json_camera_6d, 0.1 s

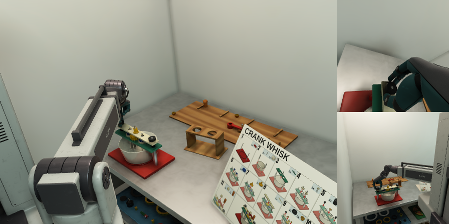R -209 42 1454, 12 88 46, -15 -44 88, 30, tips 15 25 122, 24 69 123, 7 70 123, -8 30 73, -18 31 65. Base. Camera 1701, -11 -88 -47
{"arm": {"position": [-0.209, 0.042, 1.454], "rotation": [-0.981, 0.176, -0.080, -0.151, -0.443, 0.884], "gripper": 0.030, "thumb": [0.015, 0.025, 0.122], "index": [0.024, 0.069, 0.123], "middle": [0.007, 0.070, 0.123], "ring": [-0.008, 0.030, 0.073], "little": [-0.018, 0.031, 0.065]}, "base": [0.000, 0.000, 0.000]}

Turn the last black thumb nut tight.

{"arm": {"position": [-0.209, 0.041, 1.454], "rotation": [-0.804, 0.354, -0.478, -0.584, -0.318, 0.747], "gripper": 0.030, "thumb": [0.015, 0.025, 0.122], "index": [0.024, 0.069, 0.123], "middle": [0.007, 0.071, 0.123], "ring": [-0.008, 0.030, 0.076], "little": [-0.018, 0.031, 0.069]}, "base": [0.000, 0.000, 0.000]}
